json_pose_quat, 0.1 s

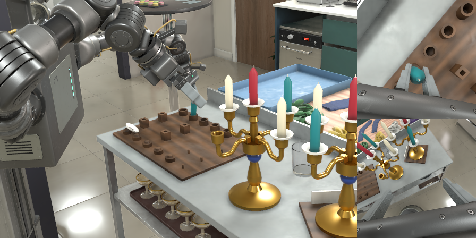R 497 -277 525, 55 30 -78, 39 -92 -8, 110. L 478 762 117, 28 -3 -96, -43 -90 -9, 24. Camera 542 -1300 889, -6 92 -39, 100 4 -7
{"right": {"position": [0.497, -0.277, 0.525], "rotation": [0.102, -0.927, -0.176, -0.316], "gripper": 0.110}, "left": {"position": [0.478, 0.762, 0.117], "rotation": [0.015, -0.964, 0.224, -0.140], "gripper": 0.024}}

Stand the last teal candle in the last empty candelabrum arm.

{"left": {"position": [0.478, 0.761, 0.124], "rotation": [0.016, -0.964, 0.224, -0.140], "gripper": 0.000}}
